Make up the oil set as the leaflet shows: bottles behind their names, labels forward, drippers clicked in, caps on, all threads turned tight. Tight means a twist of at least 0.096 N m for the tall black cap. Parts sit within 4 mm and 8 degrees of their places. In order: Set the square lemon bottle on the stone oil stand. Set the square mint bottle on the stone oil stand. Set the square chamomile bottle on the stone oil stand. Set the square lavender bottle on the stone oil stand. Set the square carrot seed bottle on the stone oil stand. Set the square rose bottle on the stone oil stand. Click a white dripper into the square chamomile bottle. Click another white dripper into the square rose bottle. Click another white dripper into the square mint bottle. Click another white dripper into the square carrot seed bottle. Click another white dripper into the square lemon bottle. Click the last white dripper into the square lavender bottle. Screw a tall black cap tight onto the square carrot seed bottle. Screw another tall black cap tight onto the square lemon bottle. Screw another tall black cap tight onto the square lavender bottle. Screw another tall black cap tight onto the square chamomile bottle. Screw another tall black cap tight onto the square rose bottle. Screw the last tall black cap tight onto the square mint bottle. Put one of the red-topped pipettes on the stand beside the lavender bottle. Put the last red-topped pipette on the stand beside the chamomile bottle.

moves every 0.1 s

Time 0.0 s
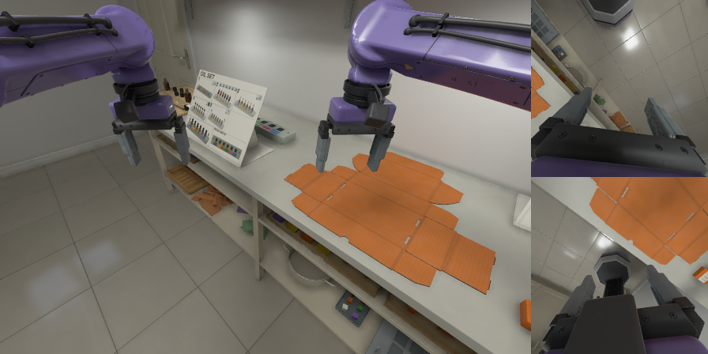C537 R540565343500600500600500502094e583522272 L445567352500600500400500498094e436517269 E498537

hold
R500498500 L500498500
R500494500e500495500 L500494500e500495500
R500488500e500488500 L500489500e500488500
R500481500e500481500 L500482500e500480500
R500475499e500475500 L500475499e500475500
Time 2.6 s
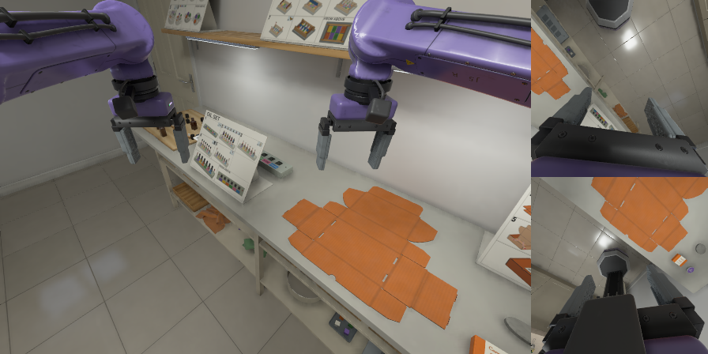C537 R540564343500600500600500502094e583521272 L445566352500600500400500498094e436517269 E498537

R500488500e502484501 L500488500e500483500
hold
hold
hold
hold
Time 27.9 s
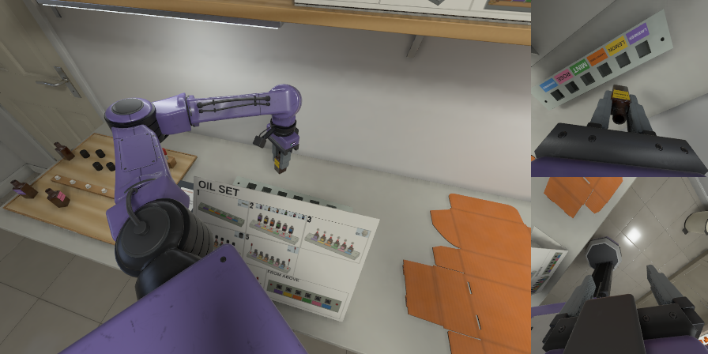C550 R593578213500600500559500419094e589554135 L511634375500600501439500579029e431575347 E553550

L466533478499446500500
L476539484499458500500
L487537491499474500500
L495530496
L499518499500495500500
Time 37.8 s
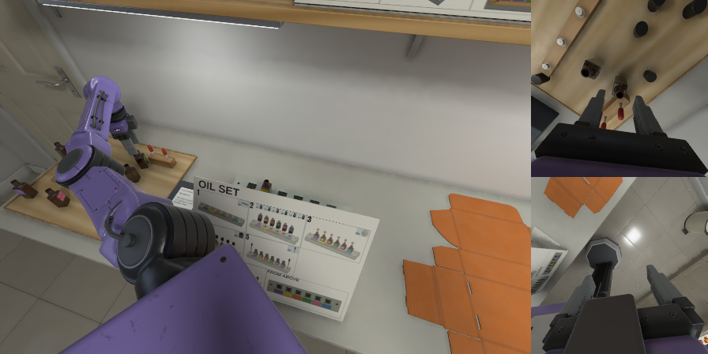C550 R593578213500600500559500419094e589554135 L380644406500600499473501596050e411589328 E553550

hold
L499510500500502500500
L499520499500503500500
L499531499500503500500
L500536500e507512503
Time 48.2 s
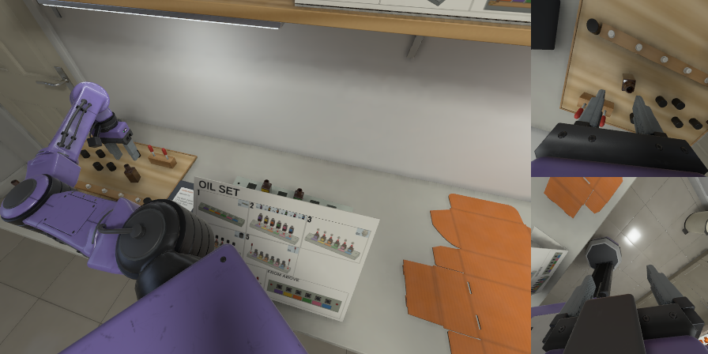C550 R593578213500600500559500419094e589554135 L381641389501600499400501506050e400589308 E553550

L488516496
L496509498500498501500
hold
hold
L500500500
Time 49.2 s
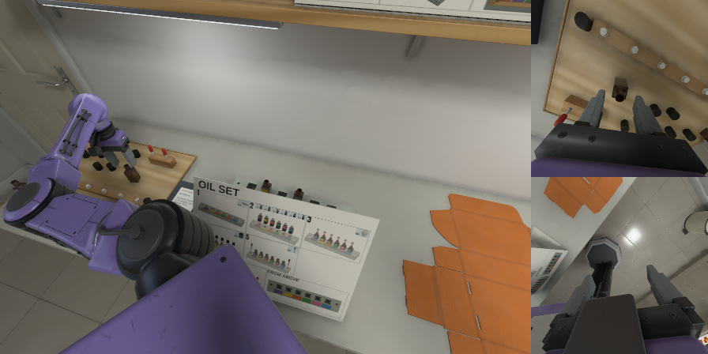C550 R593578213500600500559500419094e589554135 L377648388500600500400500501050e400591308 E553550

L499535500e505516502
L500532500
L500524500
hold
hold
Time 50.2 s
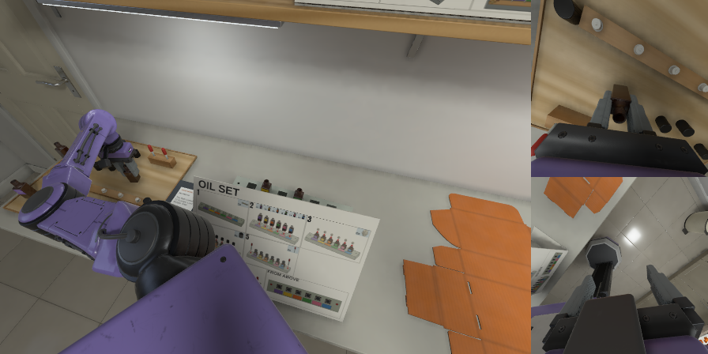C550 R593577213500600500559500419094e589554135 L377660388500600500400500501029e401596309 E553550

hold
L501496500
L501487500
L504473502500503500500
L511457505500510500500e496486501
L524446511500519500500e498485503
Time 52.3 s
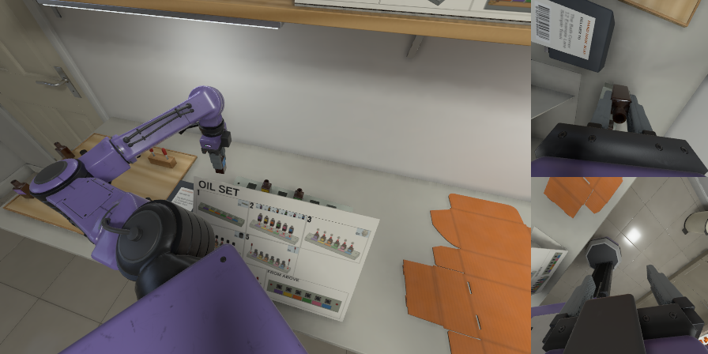C550 R593578213500600500559500419094e589554135 L466635376499600500525500597029e405589320 E553550

L581500467500552499500
L582500468500551499500
L582500470500550499500
L583499472500549499500
L584499473500548499500
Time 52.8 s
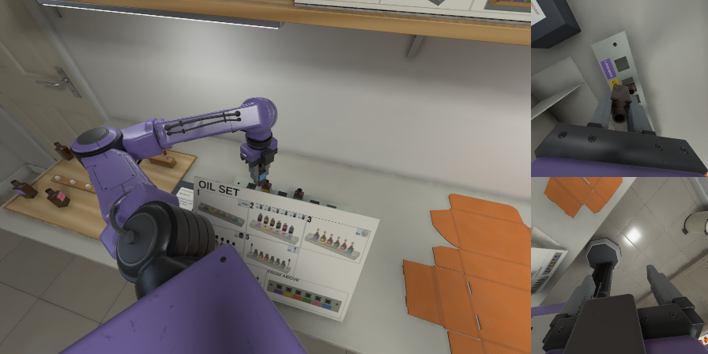C550 R593578213500600500559500419094e589554135 L499635363499600500582501558029e419582338 E553550

L585499475500546499500
L585500477500545499500
L586500478500542499500
L585502479499540499500
L582508480499536498500e586481513
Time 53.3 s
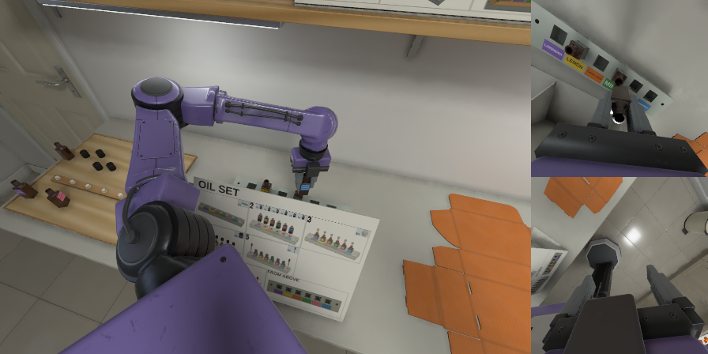C550 R593578213500600500559500419094e589554135 L532635354498600500600502501029e451565354 E553550

L573518483500532498500e574496507
L555531487500525498500
L535538492500518498500
L518536496500511498500
L507527499
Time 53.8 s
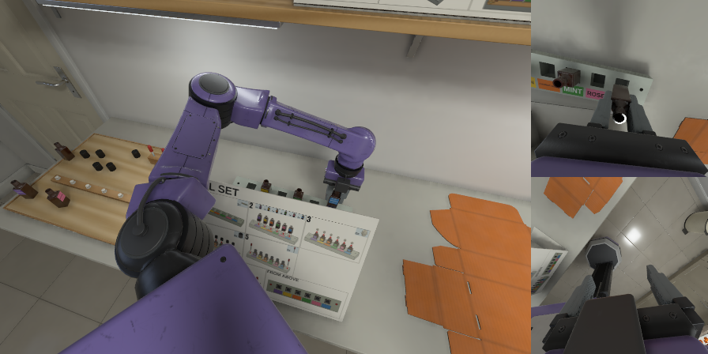C550 R593578213500600500559500419094e589554135 L553646349499600500595501468029e473566355 E553550

L502515500
hold
hold
hold
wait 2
L500501501
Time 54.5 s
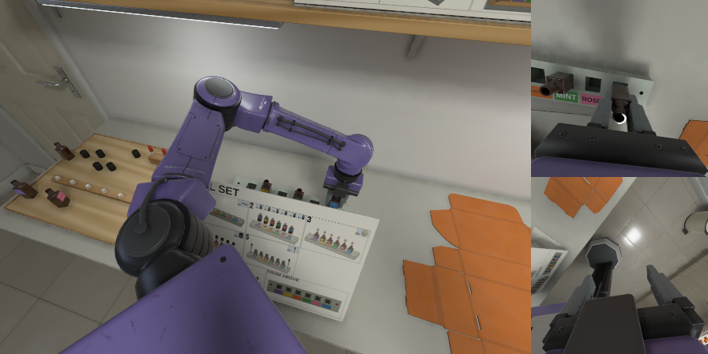C550 R593578213500600500559500419094e589554135 L554650349500600500594500466029e474568355 E553550

L500503502
L500505502
L500506501
L500507501
L500507500
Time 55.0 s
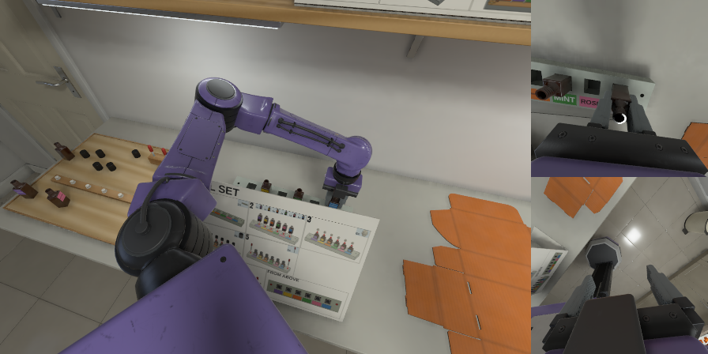C550 R593578213500600500559500419094e589554135 L554653350500600500594500466029e475568355 E553550

L500507500
L500507500
L500507500
L500508500
L500508500
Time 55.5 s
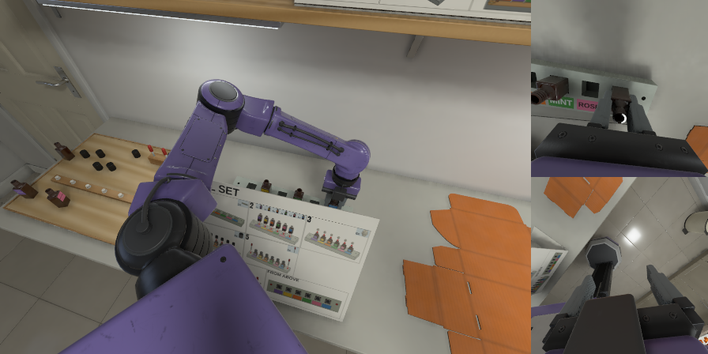C550 R593578213500600500559500419094e589554135 L554656350500600500594500466029e476569355 E553550

L500508500
L500507500
L500507500
L500506500
hold
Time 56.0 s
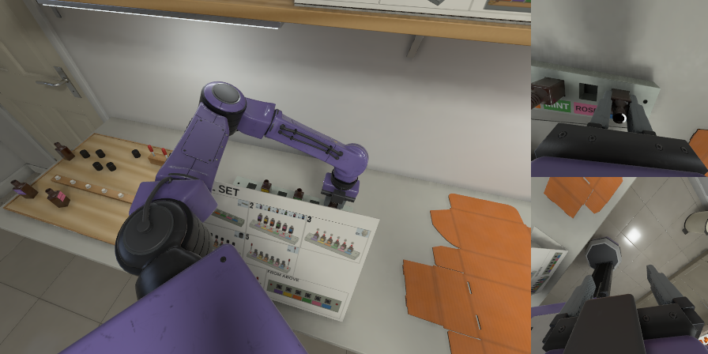C550 R593578213500600500559500419094e589554135 L554659350500600500594500466029e476570355 E553550

hold
L500501500500500500510
hold
hold
hold
hold
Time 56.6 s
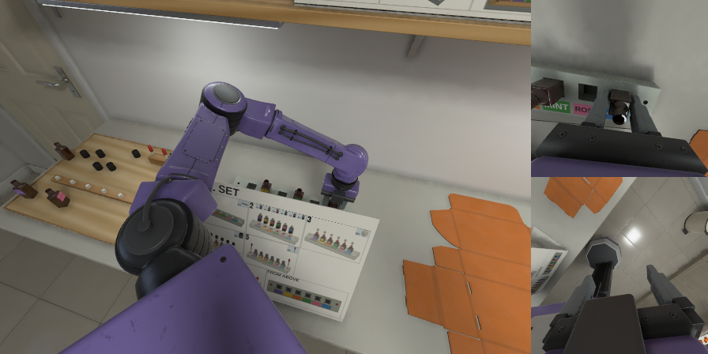C550 R593578213500600500559500419094e589554135 L554659350500600500594500466039e477571355 E553550

L500493500
L500482500
L497467502500498500500e489489500
L491453505500495500500e481484500
L477449514500490500500e466484500
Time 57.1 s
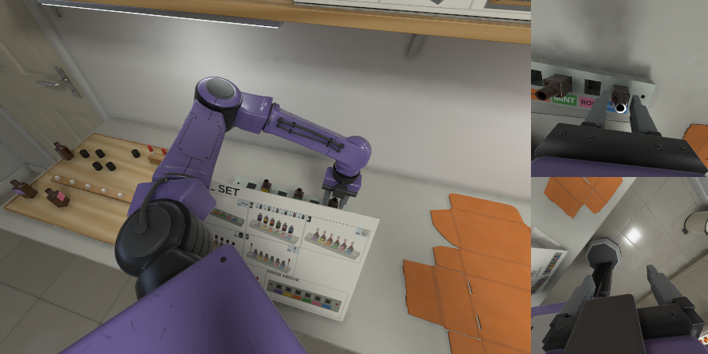C550 R593577213500600500559500419094e589554135 L553650350500600500595500468039e473567355 E553550

L459452524500484500500e449489499
L441464534500478501500e434497496
L430476541499474501500e429508492
L424487545499470501500
L422495546499469501500
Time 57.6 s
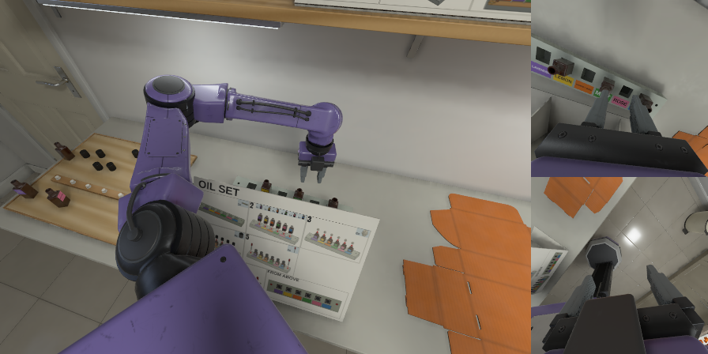C550 R593578213500600500559500419094e589554135 L532636363501600500600499496039e449567354 E553550

L422499545500469501500
L423500545500470501500
L428501541500473501500
L436501537500478501500
L449501529500484501500
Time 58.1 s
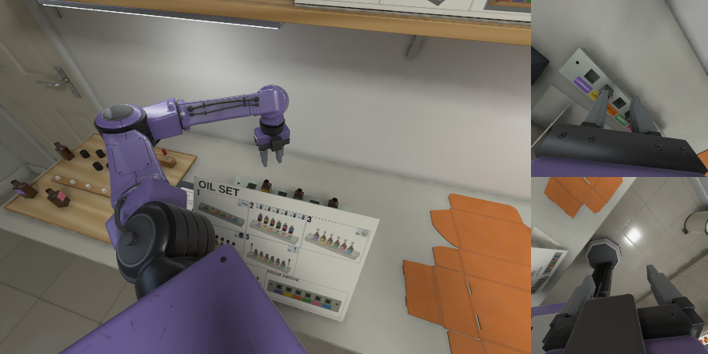C550 R593578213500600500559500419094e589554135 L503636381501600500594499534039e427577344 E553550

L463501522500489501500
L476501514
hold
hold
hold
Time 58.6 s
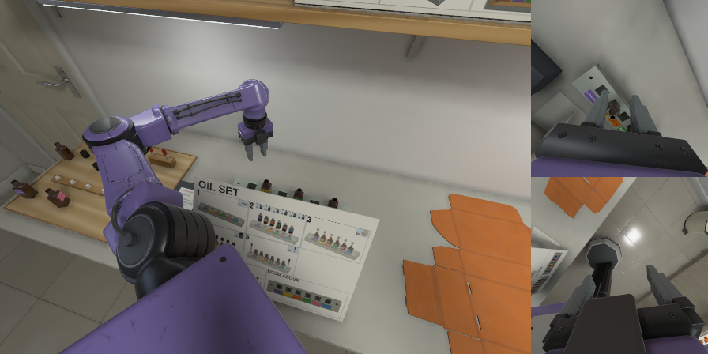C550 R593578213500600500559500419094e589554135 L493636387500600500590500543039e422580341 E553550

hold
hold
B500500497
B500500490
B500500479
B500500467
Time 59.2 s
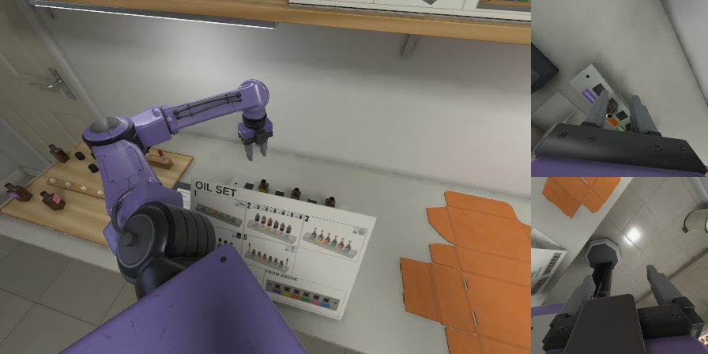C550 R593578213500600500559500419094e589554135 L493636387500600500590500543039e422580341 E553550

B500500457
R501500498 L502499499 B500500448
B500500440
B500500432
L501500500 B500500427
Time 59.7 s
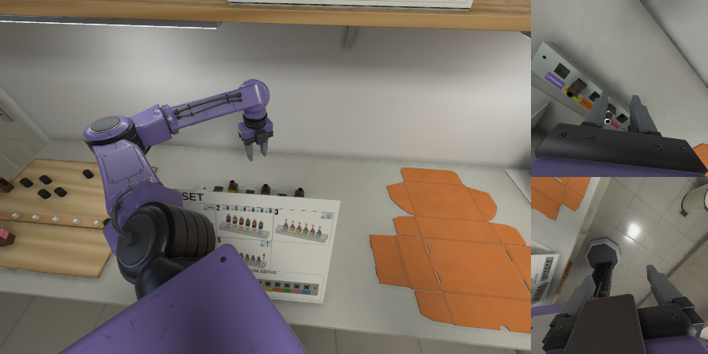C550 R593578213500600500559500419094e589554135 L493636387500600500590500543039e422580341 E553550

B500500422
R499500499 B500500419
B500500416
B500500416
R500500499 B500500416
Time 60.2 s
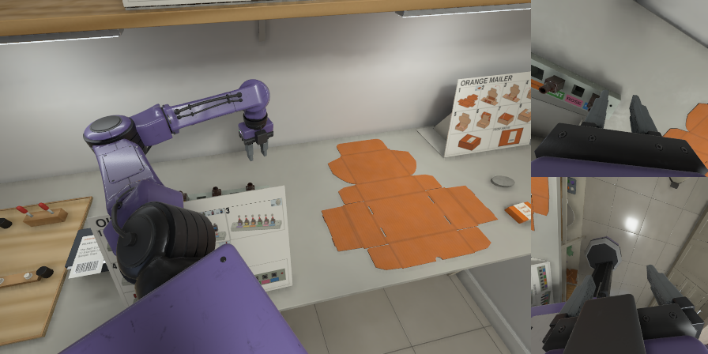C550 R592578213500600500559500419094e589554135 L493636387500600500590500543039e423580341 E553550

B500500419
B500500423
B500500429
B500500435
B500500442
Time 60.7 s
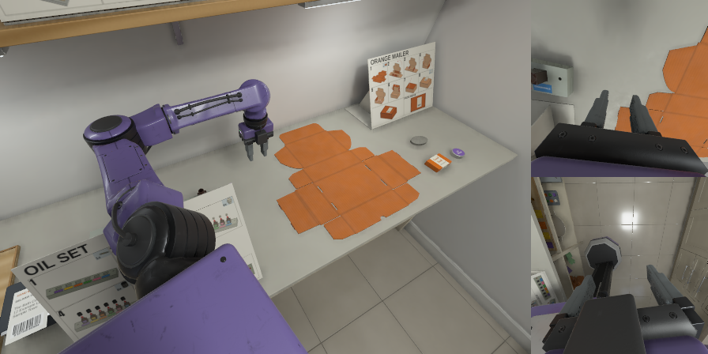C550 R593578213500600500559500419094e589555135 L493636387500600500590500543039e423580341 E553550

R499500501 B500500451
L499500500 B500500461
B500500471
R500500501 L498500500 B500500481
hold
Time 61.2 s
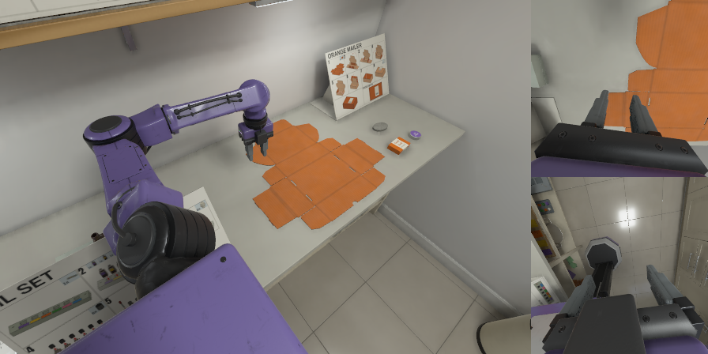C550 R592578213500600500559500419094e589554135 L493636387500600500590500543039e422580341 E553550

R500499501 L498500500 B494500499
B484500501
B471500500
B460500500
B450500500
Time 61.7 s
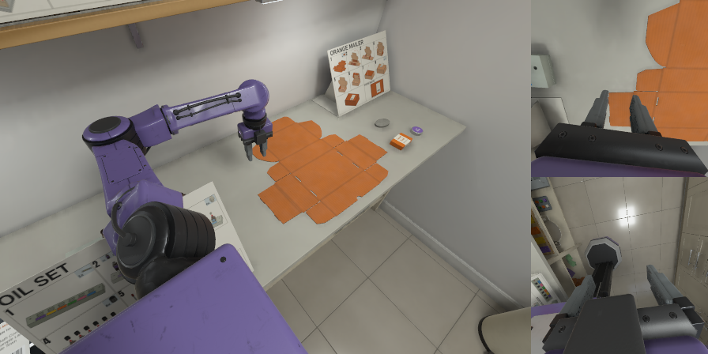C550 R592578213499600500559500419094e588554134 L492636386500600499590500543039e421580340 E553550

B442500500
B436500500
B432500500
R499500500 B431500500
B432500500
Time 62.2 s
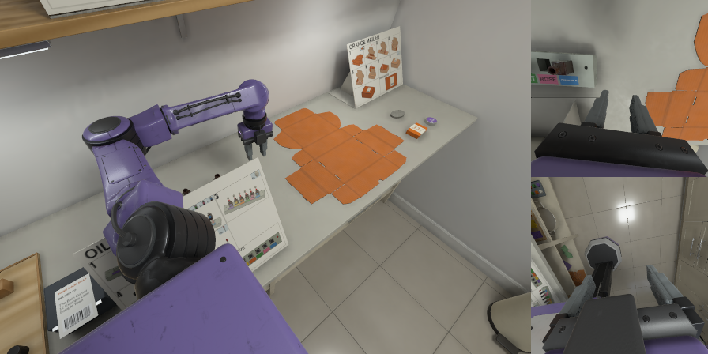C550 R593578213500600500559500419094e589554135 L493636387500600500590500543039e422580341 E553550

B435500500
B441500499
B449500499
B459500500
B469500500
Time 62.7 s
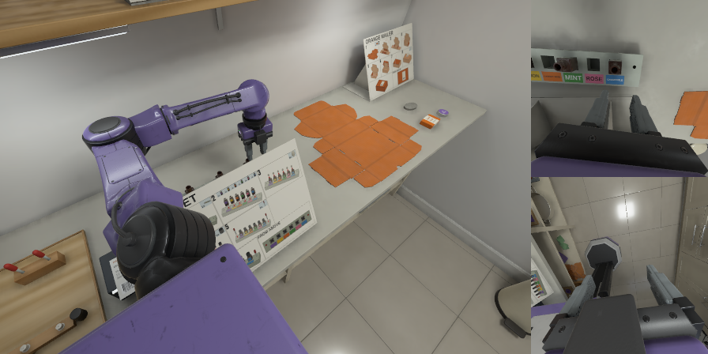C550 R593577213500600500559500419094e590554136 L493636387501600500590500543039e423581342 E553550

B481500500
B493500501
B500500506
B501500513
B500500523
